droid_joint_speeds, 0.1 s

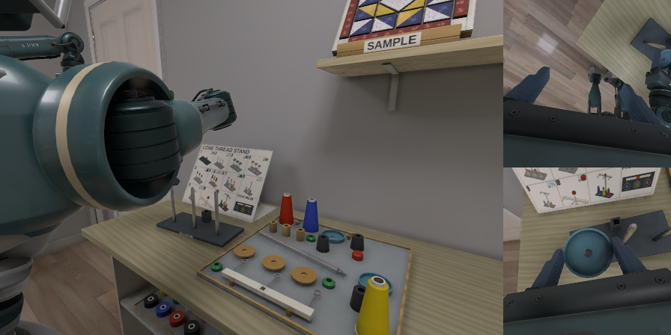R joints 98 3 -105 93 -122 89 113, 519 21 994, 63 -21 -74, -32 -95 -1, 73. L joints 136 41 -118 72 -60 104 -154, 494 308 1231, 0 0 -100, 0 -100 0, 110. Torso joints 411. Base. Camera -224 -430 1217, 96 20 -22, 20 -98 -1

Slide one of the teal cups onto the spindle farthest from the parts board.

[-0.08, -0.16, -0.01, -0.56, -0.02, -0.22, -0.32, 0.39, 0.00, 0.00, 0.00, -0.01, 0.00, 0.00, 0.00, 0.00, 0.000, 0.000, 0.000, 0.00]
